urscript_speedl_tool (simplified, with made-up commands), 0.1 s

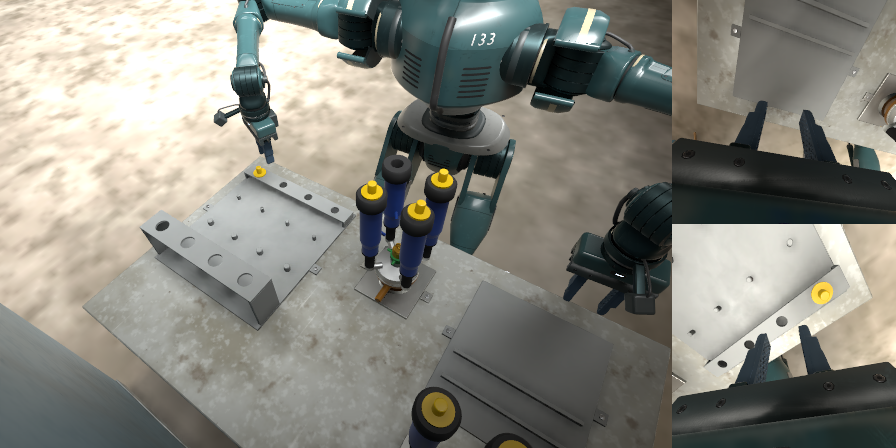R -216 665 794, 0 100 1, -51 0 86, 36. L 376 587 309, -1 100 -1, -86 0 51, 40. Base. Camera 1537, -4 77 64, 100 5 0

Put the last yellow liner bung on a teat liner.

right: speedl(in_tool([0.024, 0.162, 0.121, -0.04, 0.01, -0.02]), a=5)
right: rq_move(166)
left: speedl(in_tool([0.000, 0.000, 0.000, 0.00, 0.00, 0.00]), a=5)
left: rq_move(162)
set_base([0.000, 0.000, 0.00])
